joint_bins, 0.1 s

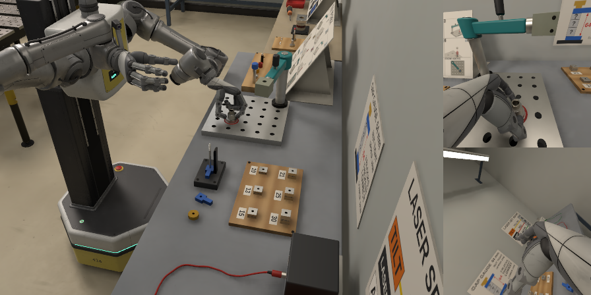R joints -29 107 62 144 -145 90 -8, 493 -406 1188, 99 13 -3, 13 -99 8, 104, tips 9 -10 133, 25 112 135, 7 113 135, -11 113 131. L joints 62 16 -62 115 19 -102 120, 599 -128 884, 21 -48 -85, -92 -39 -1, 17, tips 16 -28 122, 17 -75 124, 7 -47 80, -11 -44 71. Torso joints 576. Base. Camera 841 -1265 1621, -19 78 -60, 97 24 0

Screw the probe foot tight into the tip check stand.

128 127 128 128 128 128 128 255 128 128 128 128 128 128 128 128 128 128 128 128 129 126 127 127 127 127 129 14 128 127 128 128 128 128 128 128 128 128 128 128 128 128 128 128
